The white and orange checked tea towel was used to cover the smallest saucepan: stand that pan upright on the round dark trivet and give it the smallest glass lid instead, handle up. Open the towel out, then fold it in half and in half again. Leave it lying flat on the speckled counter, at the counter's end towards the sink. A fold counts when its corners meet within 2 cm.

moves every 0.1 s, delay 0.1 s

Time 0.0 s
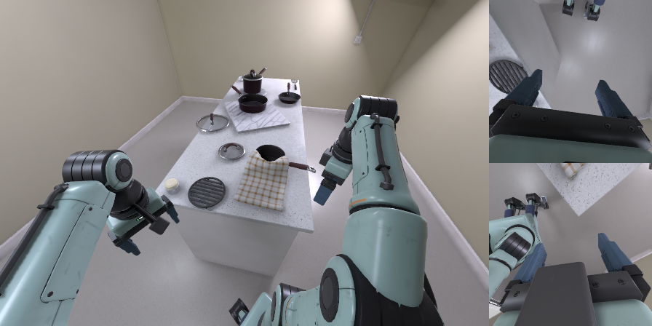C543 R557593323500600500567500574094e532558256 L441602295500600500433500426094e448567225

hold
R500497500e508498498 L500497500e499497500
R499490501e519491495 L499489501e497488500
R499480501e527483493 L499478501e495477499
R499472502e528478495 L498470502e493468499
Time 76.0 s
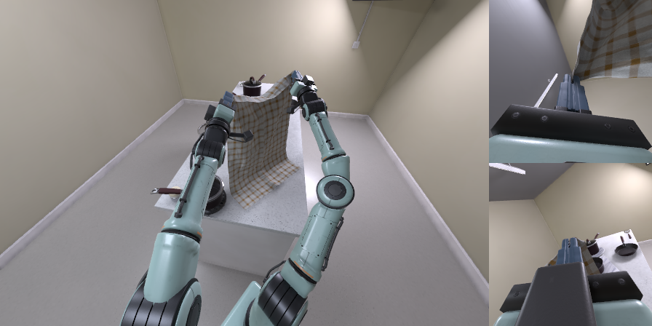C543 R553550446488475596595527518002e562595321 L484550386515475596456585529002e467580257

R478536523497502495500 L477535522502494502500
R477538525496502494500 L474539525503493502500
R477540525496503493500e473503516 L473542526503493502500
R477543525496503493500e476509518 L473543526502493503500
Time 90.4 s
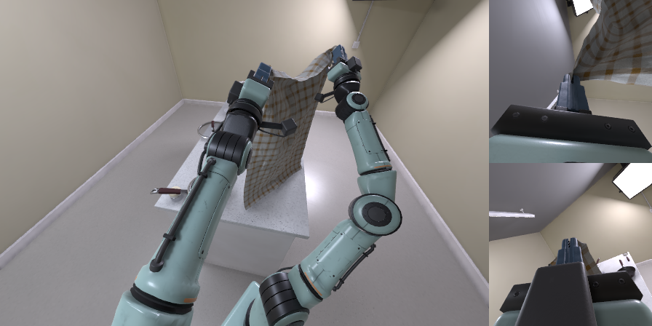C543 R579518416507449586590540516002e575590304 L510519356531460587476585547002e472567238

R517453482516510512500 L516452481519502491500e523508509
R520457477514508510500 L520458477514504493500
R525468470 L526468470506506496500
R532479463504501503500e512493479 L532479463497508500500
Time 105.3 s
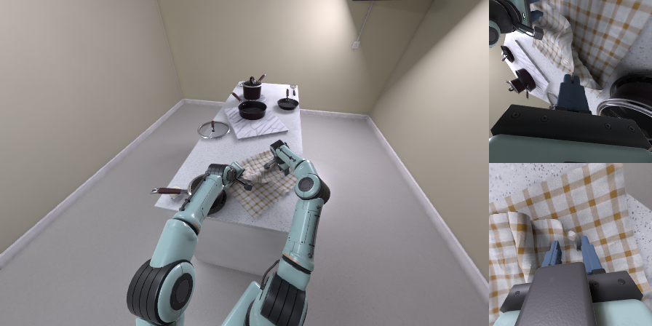C543 R558675418532593520551501414037e554609334 L493636377527572564436563456002e460591267

R499503500499500500500
hold
hold
hold
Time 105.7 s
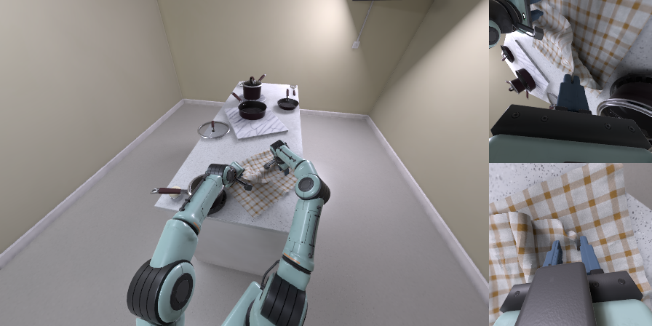C543 R558675418532593520551501414034e554609334 L492636377527572564436563456002e460591267

R500503500499498500493
R500502500499497500490
R500502499499497500492
R500502499499497500490
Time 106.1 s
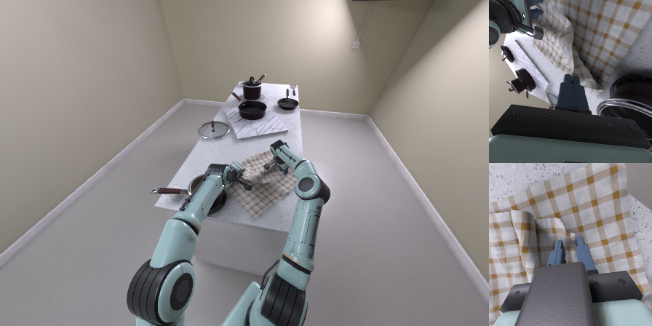C543 R558675418532593520553500415019e555609334 L493636377527572564436563456002e460591267

R500502499499496500490
R501502499500496500493
R501502500500496500494
R501502500500497500495
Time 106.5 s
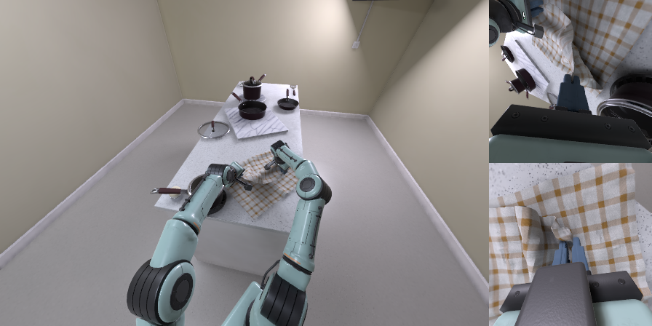C543 R558675418531593522556501417004e556608333 L493636377527572564436563456002e460591267

R500502500499497500500
hold
R501498500
R502492500
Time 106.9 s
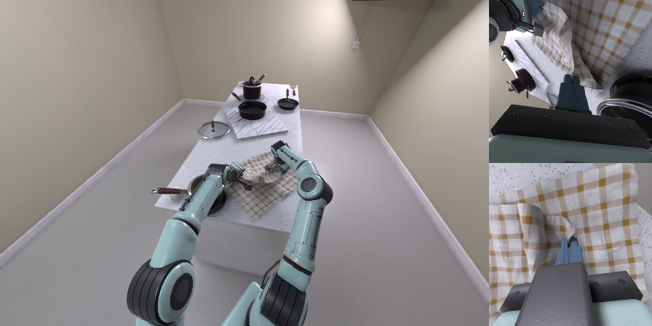C543 R558675418530593522559500419004e556608333 L492636377527572564436563456002e460591266

R504482501
R505472501
R506467502
R506466501
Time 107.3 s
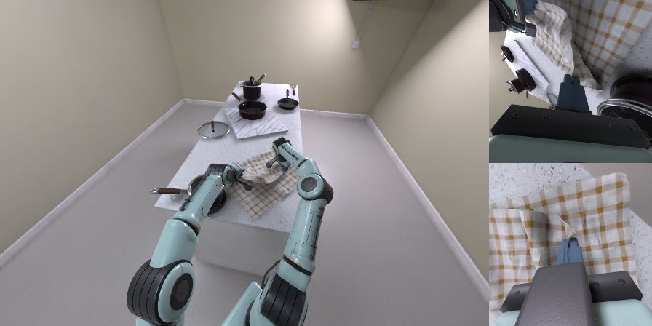C543 R560667418530593522559500419003e555605332 L492636377527572564436563456002e460591266

R505473501
R504480501
R502489501
hold
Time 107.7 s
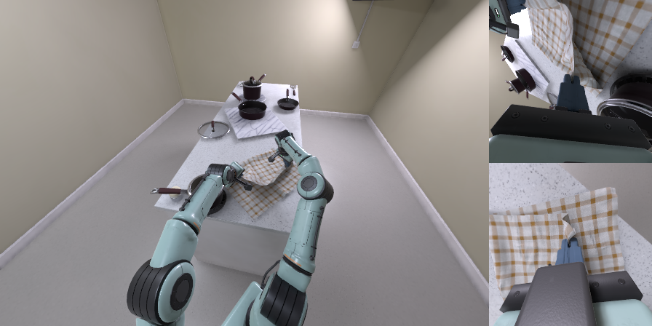C543 R561660418530593522559500419003e554603332 L492636377527572564436563456002e460591266

hold
R500500500
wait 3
R500494502502500500500 L500497500
R500485504505499500500 L500493500501500500500
R500471508509498500500 L501486499502500500500
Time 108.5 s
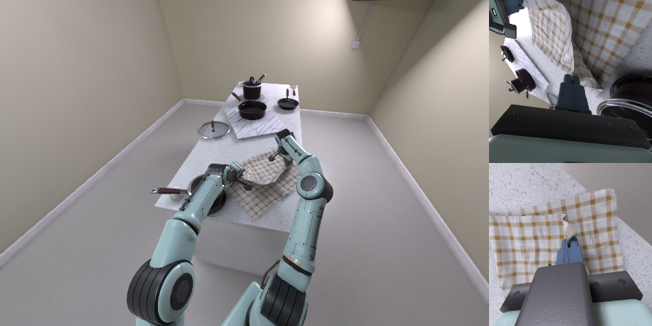C543 R561658419530593523559501419003e554602331 L492636377526572564436563456002e460591266

R499460510512496501500 L501480498503500499500
R499451513515496501500 L501476498503499499500
R499448513516495501500 L501475498503499499500
R499447514516495501500 L501474499504499499500
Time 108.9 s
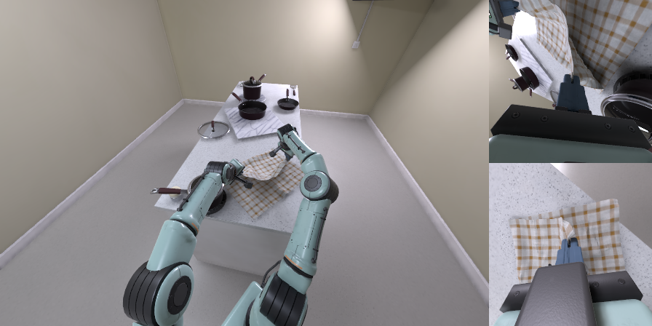C543 R561645422529588537562512422003e555595326 L493629377527569567437565458002e460588264

R500448514516495501500 L501475499
R500454513514496501500 L501478499503500499500
R501463510512497500500 L502483498
R504481504507498500500 L505495496499500500500
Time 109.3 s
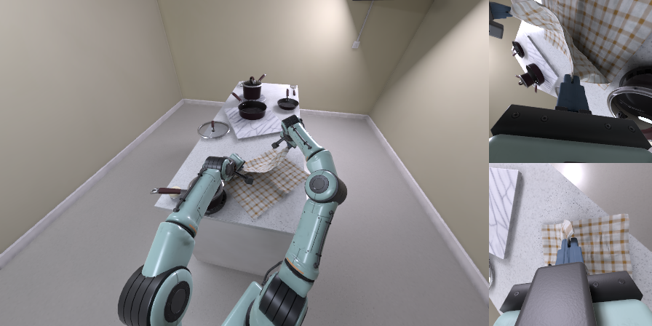C543 R561628427525581553566526429003e555590322 L493621376527567569438567460002e460586263

R507499498502499500500 L508508493496501501500
R513519491496500500500 L512523489492502501500
R517531487492501500500 L515534486489502502500
R519538484490501499500 L518539484487503502500
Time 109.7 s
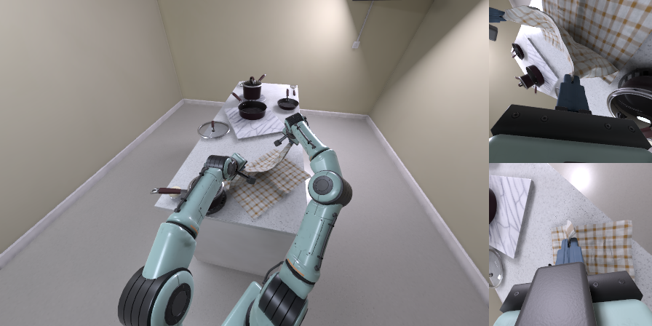C543 R563628426525580555566527431003e558589320 L496624374528570566437565457002e462586263

R520541483489502499500 L519540483486503503500
R520540483490502500500 L518540483487503502500
R520539484490502500500 L518539484489502502500
R519538484490501501500 L518538485491502502500
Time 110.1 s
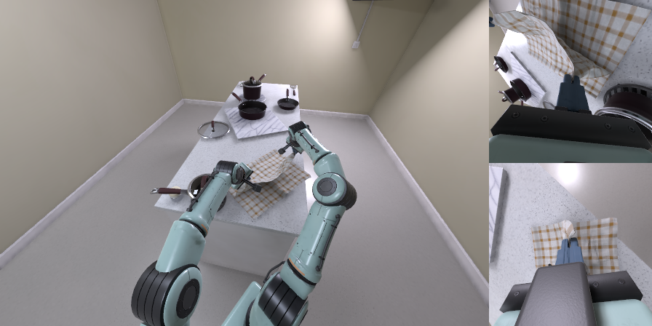C543 R570641420526586545565518426003e562592320 L502638368528580553434556450002e465589265

R519536485490501501500 L518536486492502502500
R519535486490501501500 L518535487493501501500
R518533487491501501500 L517533488495501501500
R514528489492501501500 L514527490496501501500
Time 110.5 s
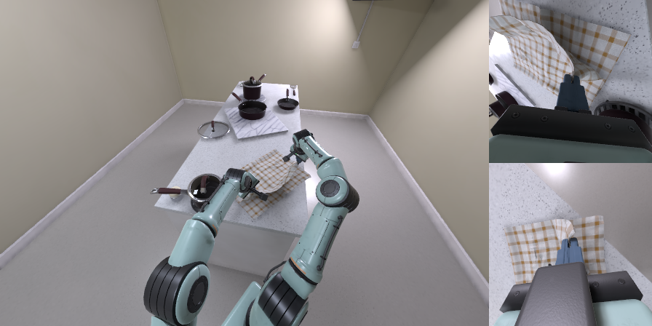C543 R577654415526590534564510424003e565597321 L508650363527585545432550446002e468591267

R511520492494500501500 L510519493
R506511495 L506511496
L503506498499500500500
hold
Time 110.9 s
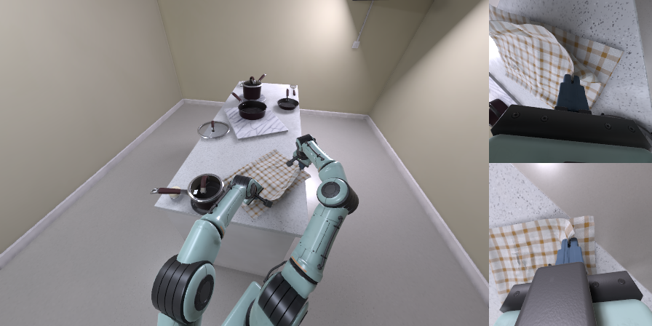C543 R580660412525593528564506423003e567600321 L512656361526587543431548446002e470592267

hold
hold
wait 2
R497495503501500500500 L497495502502499500500
R493489507503500500500 L494488506504499499500
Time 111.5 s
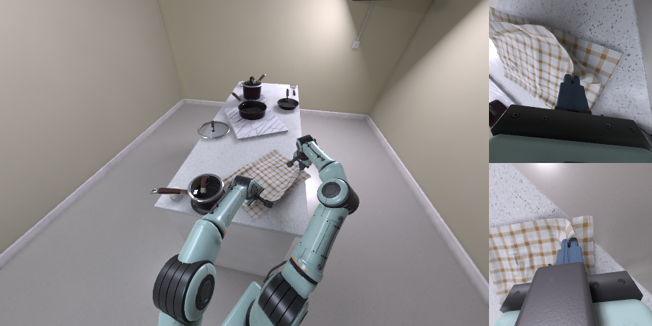C543 R580660412525593528564506423003e567600321 L512657361526587542431548445002e470592267

R486477514507499501500e491490500 L488477512507498499500
R480466520511499502500 L482467517510498498500
R475456526514498502500 L477456523513497498500
R471451528515498503500 L474450525515497497500
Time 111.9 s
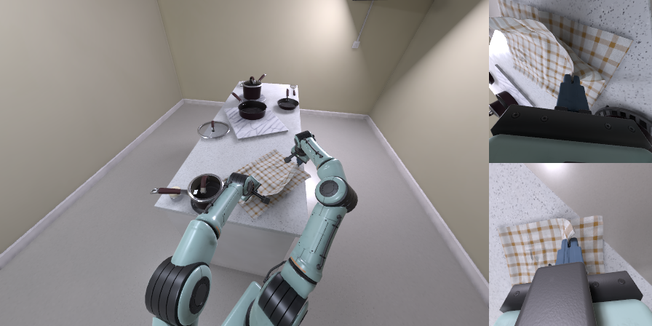C543 R574651418523590538564515425003e564596321 L507647366527581552433555449002e467589265

R469448531517497502500 L473447527517496497500
R468448532518497502500 L473447528519496497500
R469450532519497501500 L472449528521495497500
R469453531520497501500 L473452528522495497500
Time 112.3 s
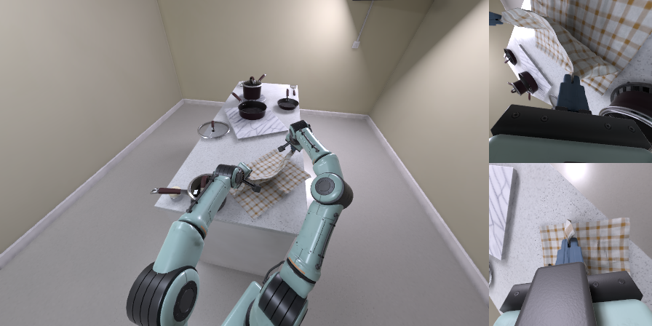C543 R564633429520580556566531432003e559593322 L497629375527567569438567459002e462586263

R471458530520497500500 L475455526523494497500
R474462528519497500500 L477459524523494498500
R476467526519497499500 L479463522523493498500
R478470525518497499500 L480465521523493498500
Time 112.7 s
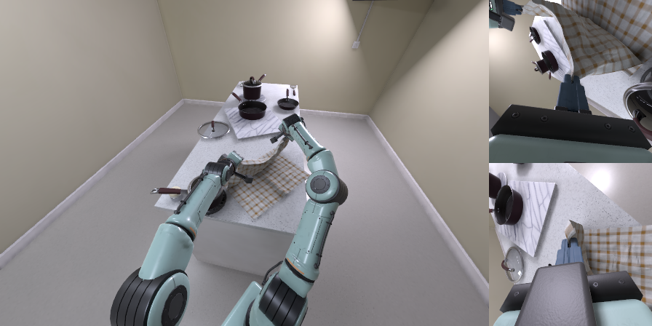C543 R555620439518566573568545443003e555591322 L489614384523546586442578474002e460584260

R478471524519497498500 L481468521523494498500
R478471525518497498500 L480467521523494498500
R478472524518497498500 L481467521523494498500
R477472524518497498500 L481467521523493498500
